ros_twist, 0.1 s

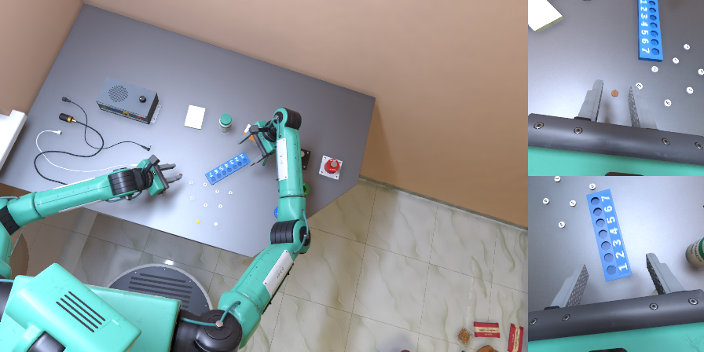R 666 -258 69, -33 49 -80, 79 61 4, 77. L 548 -31 59, 48 -58 -66, -78 -62 -2, 34. Camera 166 -209 1413, 30 -9 -95, 15 -98 14

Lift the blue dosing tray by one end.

right_twist: {linear: {x: -0.005, y: 0.010, z: -0.081}, angular: {x: -0.14, y: -0.03, z: 0.24}}
right_gripper: {position: 0.077}
left_twist: {linear: {x: 0.012, y: -0.027, z: -0.070}, angular: {x: 0.00, y: 0.07, z: 0.05}}
left_gripper: {position: 0.034}
